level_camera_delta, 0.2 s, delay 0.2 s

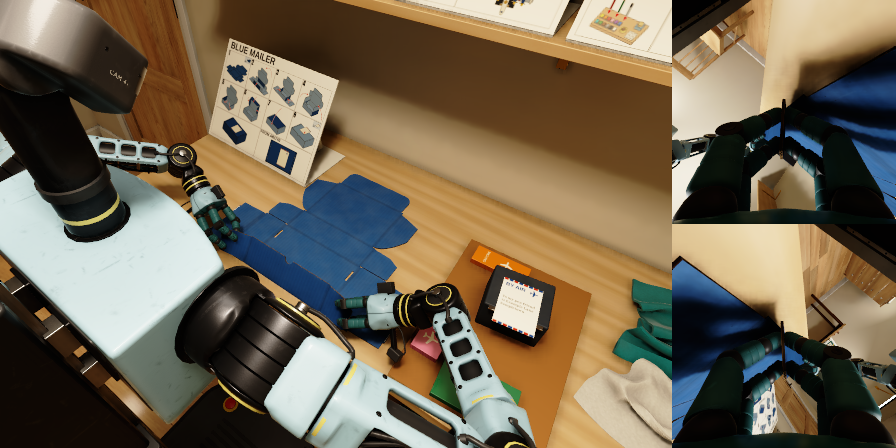R 26 705 430, -77 56 31, -63 -59 -50, 0, tips 18 -7 130, 19 5 130, -19 7 130, -19 -5 130. L -241 705 623, 54 56 -63, 28 59 76, 0, tips 18 5 130, 19 -7 130, -19 -7 130, -19 5 130. Base. Camera 743, 1 72 69, 100 -2 0

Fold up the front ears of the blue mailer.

R496502499564457472501t500522487i500466472m500465474r500535473 L499502497547543448500t500475483i500536471m500537472r500468477 B500500500
